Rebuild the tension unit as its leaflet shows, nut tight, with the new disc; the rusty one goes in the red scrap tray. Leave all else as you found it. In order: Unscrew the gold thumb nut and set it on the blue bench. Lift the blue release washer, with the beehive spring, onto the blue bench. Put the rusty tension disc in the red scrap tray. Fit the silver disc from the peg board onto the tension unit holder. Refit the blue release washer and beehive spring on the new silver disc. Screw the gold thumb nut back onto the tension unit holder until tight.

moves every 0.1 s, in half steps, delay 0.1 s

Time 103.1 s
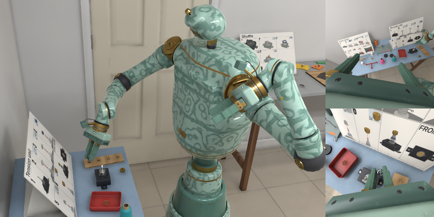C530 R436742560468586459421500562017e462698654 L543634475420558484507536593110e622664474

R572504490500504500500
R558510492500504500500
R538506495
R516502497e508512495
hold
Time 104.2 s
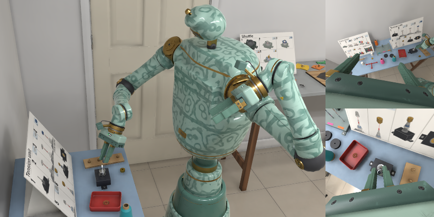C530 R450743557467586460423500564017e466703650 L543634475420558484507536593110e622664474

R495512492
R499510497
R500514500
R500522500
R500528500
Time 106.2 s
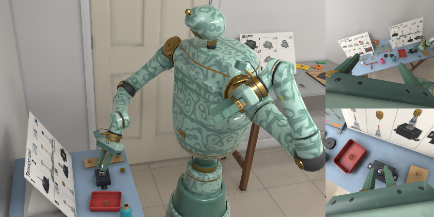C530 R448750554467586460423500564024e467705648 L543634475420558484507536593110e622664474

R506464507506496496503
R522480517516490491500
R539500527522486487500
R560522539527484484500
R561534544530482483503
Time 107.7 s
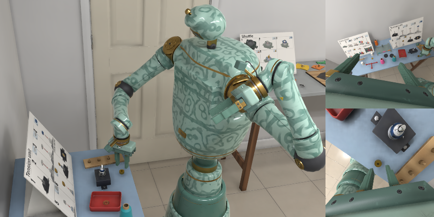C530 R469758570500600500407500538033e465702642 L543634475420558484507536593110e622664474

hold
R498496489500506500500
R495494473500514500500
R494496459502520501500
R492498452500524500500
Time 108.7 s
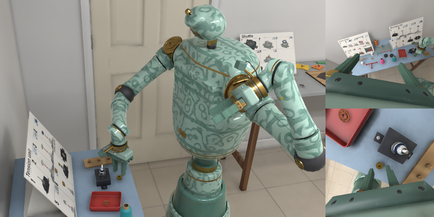C530 R467758557500600500417500557033e467701629 L543634475420558484507536593110e622664474

hold
R500514500
R500530500
R502534501
R502528501
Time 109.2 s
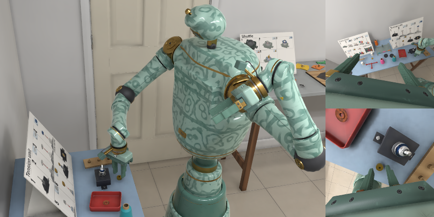C530 R467762557500600501418500557033e468702629 L543634475420558484507536593110e622664474

R500516500
hold
R500500500
R502500501498500499484
hold
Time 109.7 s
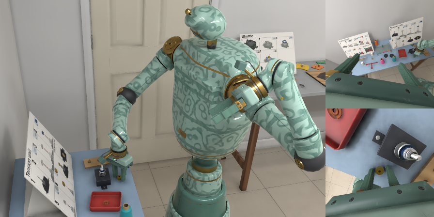C530 R467766557500600501418500557033e469704629 L543634475420558484507536593110e622664474

R500498500
hold
R500496500499500502495
R500490500
R499480502500498500500
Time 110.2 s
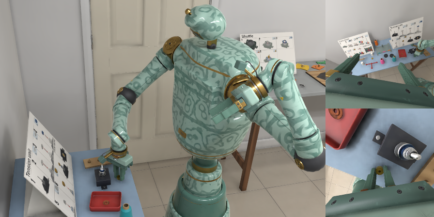C530 R467765557500600500418500557021e469704629 L543634475420558484507536593110e622664474

R497470501501488498500
R494460500500478500500
R489450502502472501500
R484442503502468501500
R484440503501468498500
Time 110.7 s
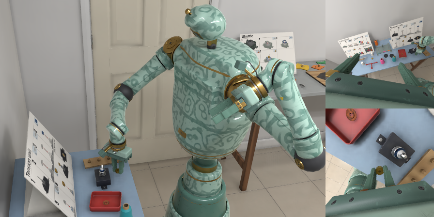C530 R465755558500600500409500542021e466700630 L543634475420558484507536593110e622664474

R482444502501468498500
R476448502500466500500
R468456501500466500500
R454476502500468500500
R445498505500470500500
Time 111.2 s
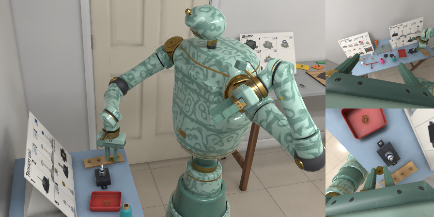C530 R458741558500600500401500512021e460692630 L543634475420558484507536593110e622664474

R452508503500476500500
R467508503500482500500
R485504501499490502500
hold
R499500502
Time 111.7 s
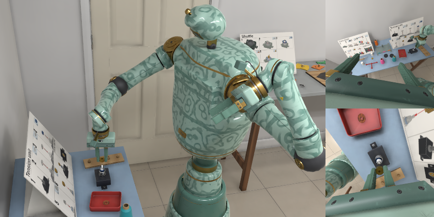C530 R449743559500600500400500495021e459691630 L543634475420558484507536593110e622664474

hold
R500500500
R501498492
R502500484
R501504485
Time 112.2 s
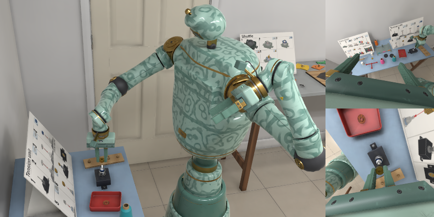C530 R449743558500600500400500495021e460691629 L543634475420558484507536593110e622664474

R501508492
R501510496
R502510501
R502512501
R500512500
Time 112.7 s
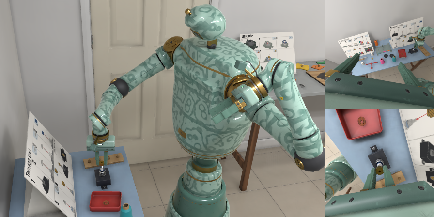C530 R449746556500600500400500495021e461692627 L543634475420558484507536593110e622664474

R500508500
hold
hold
R500500500500546500500e504506500
R500500500500592500500
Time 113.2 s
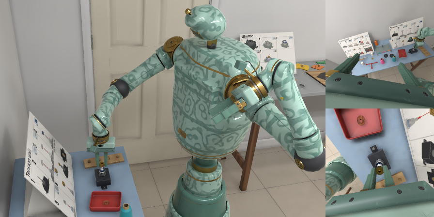C530 R449747556500600500400500499021e461693627 L543634475420558484507536593110e622664474

R500500500500608500500
R500500500500610500500
R500500500500608500500
R499500502500610500500
R499500502500610500500
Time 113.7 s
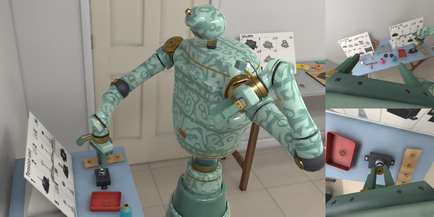C530 R449747556500600500446500584021e461693627 L543634475420558484507536593110e622664474

R499500502500610500500
R499500502502610501500
R499500502502608501500
R499500502500608500500
R499500502500610500500
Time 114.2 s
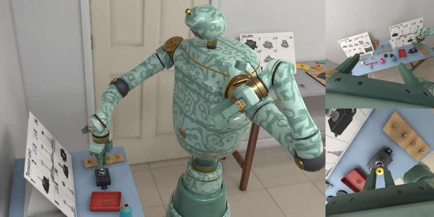C530 R449747556500600500544500590021e461692627 L543634475420558484507536593110e622664474

R499500502502610501500
R499500502502610501500e501502498
R499500502500610500500
R499500502500608500500
R499500502500612500500
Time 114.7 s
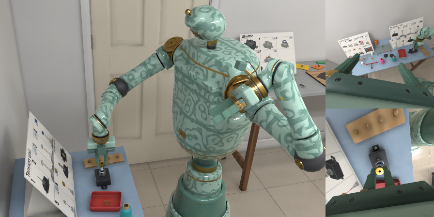C530 R449747556500600500600500510021e460692627 L543634475420558484507536593110e622664474

R499500502500610500500
R499500502500610500500
R499500502500610500500
R499500502500608500500
R501500503500610500500
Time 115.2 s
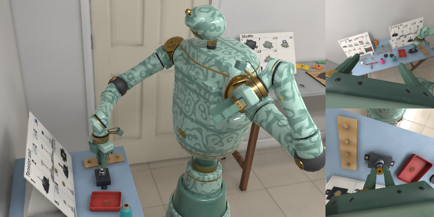C530 R449747556500600500560500420021e459690627 L543634475420558484507536593110e622664474

R501500503500610500500
R501500503500608500500
R499500502500610500500
R499500502500602500500
R499500502500566500500
